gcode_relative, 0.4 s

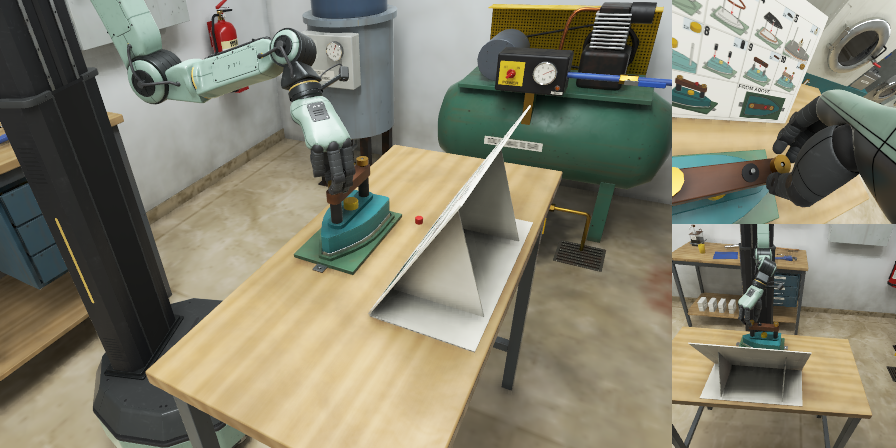R 606 -161 982, -1 0 -100, 55 -84 0, 25, tips 20 34 149, 30 78 150, 7 77 148, -13 52 68. Base. Camera 810 -1003 1433, -20 82 -54, 98 20 -7

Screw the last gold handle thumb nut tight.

G91 G1 X-0.1 Y0.5 Z0.4 A-0.1 B0.1 C27.3 S27.2
M100 (middle) 1.0 1.8 1.0
M100 (ring) 0.1 -1.9 8.9
